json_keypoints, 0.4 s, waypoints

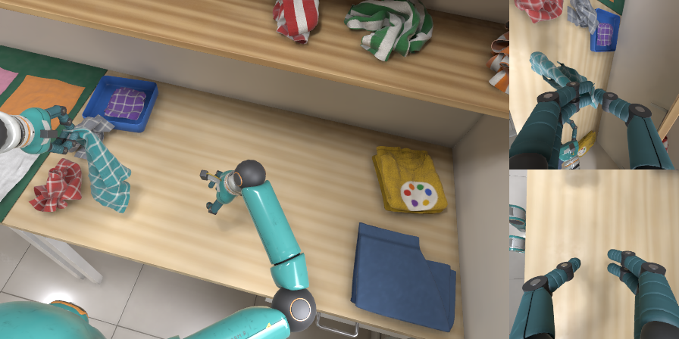R 553 -223 944, 13 45 -88, 99 3 16, 39, tips 0 -29 146, 12 27 147, -12 27 147. L 501 88 1190, 65 2 -76, 76 8 65, 0, tips 0 7 142, 12 -9 144, -12 -10 145. Base. Camera 109 -404 1842, 53 8 -84, 25 -97 6
{"right": {"points": [537.6, -277.3, 1049.7, 524.0, -223.5, 939.3, 582.1, -222.0, 948.6], "thumb": [0.0, -28.6, 145.7], "index": [11.5, 27.4, 146.6], "middle": [-11.5, 27.4, 146.6]}, "left": {"points": [423.0, 84.8, 1280.9, 508.6, 88.4, 1196.3, 493.4, 86.9, 1183.3], "thumb": [0.0, 7.3, 142.0], "index": [11.5, -8.9, 144.3], "middle": [-11.5, -9.6, 144.9]}, "base": [0.0, 0.0, 0.000]}

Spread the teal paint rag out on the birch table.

{"right": {"points": [534.7, -278.1, 1050.8, 523.9, -216.8, 944.1, 582.1, -217.8, 954.0], "thumb": [0.0, -28.7, 145.7], "index": [11.5, 26.0, 146.5], "middle": [-11.5, 27.0, 146.5]}, "left": {"points": [434.4, 87.3, 1285.6, 514.9, 90.3, 1196.1, 499.3, 86.2, 1184.2], "thumb": [0.0, -13.3, 129.5], "index": [11.5, 9.0, 135.5], "middle": [-11.5, 8.6, 135.7]}, "base": [0.4, 0.0, 0.000]}
